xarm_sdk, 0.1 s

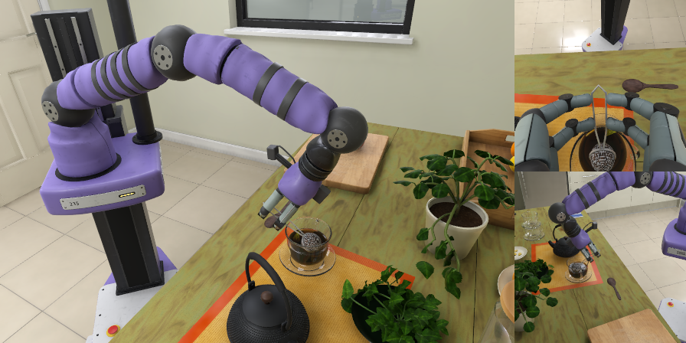R 407 406 97, -36 -36 -86, -70 72 -1, 16, tips 18 -17 130, 18 15 130, -18 15 130, -18 -15 130. Camera 973 226 553, -83 21 -51, 27 96 -4
arm.set_servo_cartesian([407.3, 405.9, 97.4, -179.5, -30.8, -136.0])
arm.set_gripper_position(109)
arm.move_thumb(18.4, -17.0, 129.7)
arm.move_index(18.4, 15.1, 129.9)
arm.move_middle(-18.4, 15.0, 130.0)
arm.move_ring(-18.4, -15.2, 130.1)

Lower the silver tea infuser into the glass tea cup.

arm.set_servo_cartesian([407.4, 405.9, 97.5, -179.5, -30.8, -136.0])
arm.set_gripper_position(127)
arm.move_thumb(18.4, -17.8, 129.7)
arm.move_index(18.4, 17.2, 129.9)
arm.move_middle(-18.4, 15.9, 129.9)
arm.move_ring(-18.4, -15.9, 130.0)
